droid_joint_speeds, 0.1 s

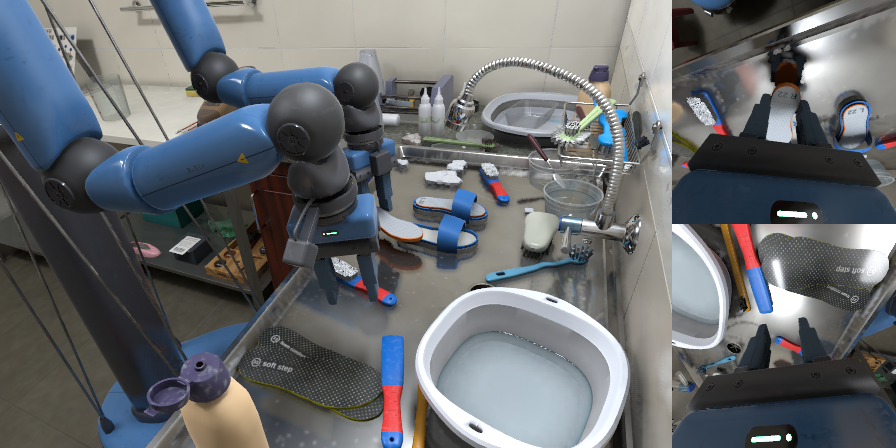R joints 11 5 106 4 -104 -100, 476 -281 111, 12 4 -99, -99 2 -12, 41. L joints -25 12 85 4 -89 -23, 495 6 50, 10 -12 -99, 74 67 -1, 38. Torso joints 751. Base. Camera 534 -688 478, -14 83 -55, 99 10 -10

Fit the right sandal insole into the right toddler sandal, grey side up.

[0.00, 0.00, 0.00, 0.00, 0.00, 0.00, 0.57, -0.07, -0.04, 0.05, -0.13, 0.07, 1.14, 0.64, 0.000, 0.000, 0.000, 0.00]
